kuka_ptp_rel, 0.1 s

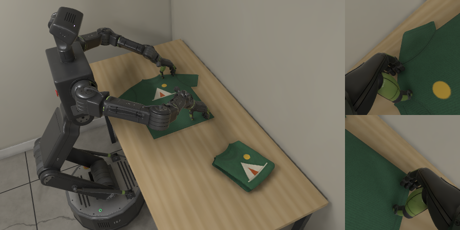R joints 83 42 -109 89 46 -46 70, 586 -212 20, 1 1 -100, 100 1 1, 52, tips 15 14 124, 21 80 126, 4 80 125, -12 81 122, -27 83 109. L joints 66 42 -84 90 40 -57 60, 583 201 18, 1 -1 -100, -100 0 -1, 52, tips 15 -13 125, 21 -80 126, 4 -80 125, -12 -81 122, -27 -83 109. Torso joints 411. Base. Camera -6 -1287 1261, 27 65 -71, 91 -41 -3

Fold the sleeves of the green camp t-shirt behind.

R: PTP_REL {A1 -0.08, A2 -0.04, A3 0.01, A4 -0.04, A5 -0.09, A6 0.02, A7 0.06}
R: GRIP(51.5)
L: PTP_REL {A1 -0.05, A2 -0.10, A3 -0.01, A4 -0.20, A5 -0.03, A6 0.11, A7 -0.04}
L: GRIP(52.7)
